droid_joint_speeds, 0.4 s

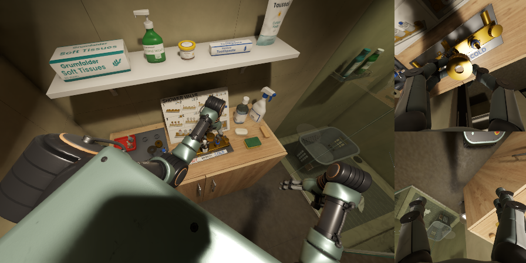R joints 11 4 103 4 -114 -89, 462 -258 1013, 0 0 -100, 0 100 0, 126, tips 0 -75 146, 12 74 147, -12 74 147. L joints 23 -4 83 -4 -106 105, 535 210 996, 0 0 -100, 25 -97 0, 39, tips 0 28 145, 12 -29 147, -12 -28 147. Torso joints 909. Base. Head 32 54. Camera 117 38 1661, 50 31 -81, 53 -85 0

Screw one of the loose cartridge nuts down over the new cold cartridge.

[0.00, 0.00, 0.01, 0.00, 0.00, 0.00, 0.00, 0.000, 0.000, 0.000, 0.000, 0.000, 0.000, 0.000, 0.000, 0.000, 0.29, -0.13, -0.59, -0.10, 0.27, 0.15, 0.81, 0.000, 0.000, 0.000, 0.000, 0.000, 0.000, 0.000, 0.000, 0.000, 0.000, 0.000, 0.000, 0.000, 0.00, 0.00]
